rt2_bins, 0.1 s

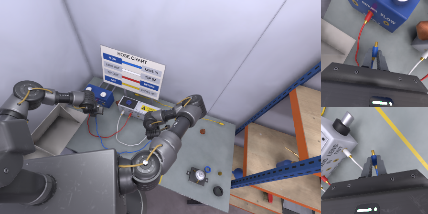R 358 -383 86, 28 -24 -93, -85 -52 -13, 15. L 579 18 98, 40 7 -92, -15 -98 -14, 15. Base. Camera -24 -244 1063, 52 -17 -84, -17 -98 9

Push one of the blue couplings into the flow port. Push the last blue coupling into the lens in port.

0 140 138 129 128 126 142 255 134 128 127 130 128 117 255 128 128 128
